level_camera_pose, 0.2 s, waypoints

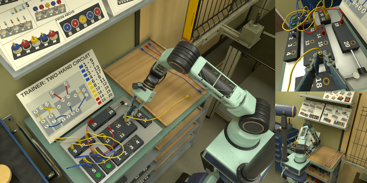R -33 1141 709, -52 68 -52, -71 0 71, 13. Base. Camera 1208, 1 80 61, 100 -1 0
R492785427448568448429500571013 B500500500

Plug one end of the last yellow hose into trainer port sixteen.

R492786427449570450430499571023
